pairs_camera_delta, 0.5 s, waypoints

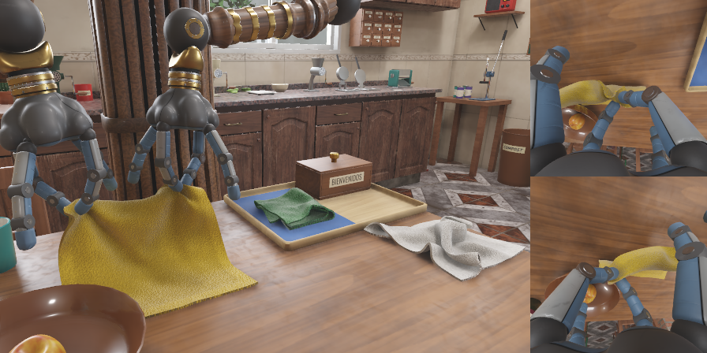R -307 48 595, 18 94 28, 98 -15 -13, 3, tips 0 -13 176, 116 0 177, -3 9 175, -115 0 177. L -163 15 708, -7 99 14, 39 -10 92, 3, tips 0 12 175, 115 0 177, 0 -10 174, -116 0 177. Base. Camera 389, 0 -95 -30

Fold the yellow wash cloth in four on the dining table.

R: position x=-23 y=+14 z=+35 rotation rx=+0.2 ry=+4.7 rz=+1.2 grip=-3 thumb thumb_x=+0 thumb_y=+6 thumb_z=-4 index index_x=+0 index_y=+0 index_z=+0 middle middle_x=+3 middle_y=-9 middle_z=-5 ring ring_x=+0 ring_y=+0 ring_z=+0 | L: position x=-23 y=+14 z=+35 rotation rx=+0.1 ry=+0.0 rz=+0.0 grip=-3 thumb thumb_x=+0 thumb_y=-5 thumb_z=-3 index index_x=+0 index_y=+0 index_z=+0 middle middle_x=+0 middle_y=+8 middle_z=-4 ring ring_x=+0 ring_y=+0 ring_z=+0 | base forward=+0 left=+0 turn_left=+0.0
